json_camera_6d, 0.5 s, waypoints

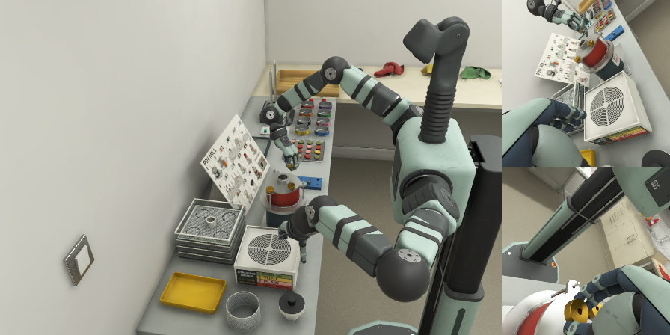R 147 -6 1581, 5 83 55, 59 42 -69, 18, tips 12 23 104, 20 55 105, 5 52 105, -9 36 47. L 121 216 1160, 5 83 55, 31 51 -80, 81, tips 13 11 103, 18 -89 104, 3 -90 105, -11 -90 102. Base. Camera 1118, -5 -83 -55
{"right": {"position": [0.147, -0.006, 1.581], "rotation": [0.805, -0.360, 0.472, 0.591, 0.418, -0.689], "gripper": 0.018, "thumb": [0.012, 0.023, 0.104], "index": [0.020, 0.055, 0.105], "middle": [0.005, 0.052, 0.105], "ring": [-0.009, 0.036, 0.047]}, "left": {"position": [0.121, 0.216, 1.160], "rotation": [0.950, -0.210, 0.232, 0.308, 0.509, -0.803], "gripper": 0.081, "thumb": [0.013, 0.011, 0.103], "index": [0.018, -0.089, 0.104], "middle": [0.003, -0.090, 0.105], "ring": [-0.011, -0.090, 0.102]}, "base": [0.000, 0.000, 0.000]}

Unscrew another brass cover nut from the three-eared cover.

{"right": {"position": [0.154, 0.021, 1.594], "rotation": [0.830, -0.342, 0.441, 0.556, 0.433, -0.710], "gripper": 0.004, "thumb": [0.013, 0.035, 0.101], "index": [0.019, 0.046, 0.102], "middle": [0.006, 0.048, 0.103], "ring": [-0.009, 0.035, 0.048]}, "left": {"position": [0.121, 0.217, 1.160], "rotation": [0.950, -0.210, 0.231, 0.308, 0.509, -0.804], "gripper": 0.081, "thumb": [0.013, 0.010, 0.103], "index": [0.018, -0.090, 0.104], "middle": [0.003, -0.090, 0.105], "ring": [-0.011, -0.090, 0.102]}, "base": [0.000, 0.001, 0.000]}
